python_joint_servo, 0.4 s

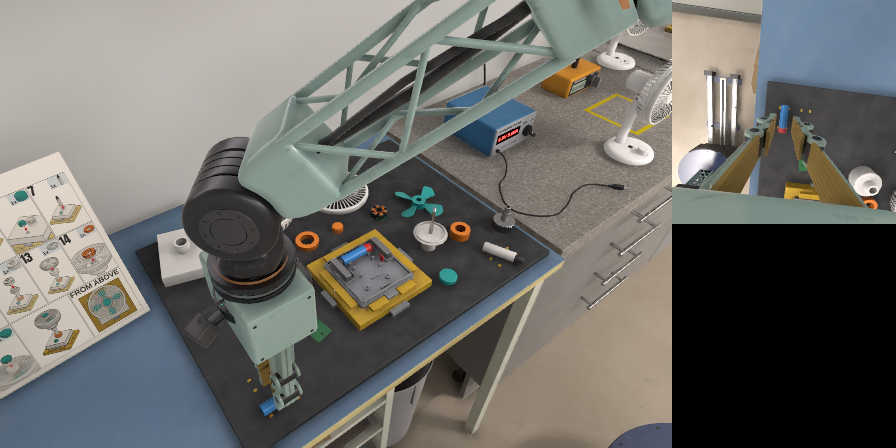R joints 38 47 82 0 51 142, 740 -557 70, 0 0 -100, 0 -100 0, 32. Torso joints 53. Camera 850 -235 689, -40 -60 -69, -82 57 -2
arm.servo_j([0.666, 0.826, 1.423, 0.002, 0.892, 2.477])
arm.gripper.move(0.032)
torso.move(0.053)

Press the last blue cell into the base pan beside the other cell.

arm.servo_j([0.664, 0.841, 1.432, 0.003, 0.867, 2.465])
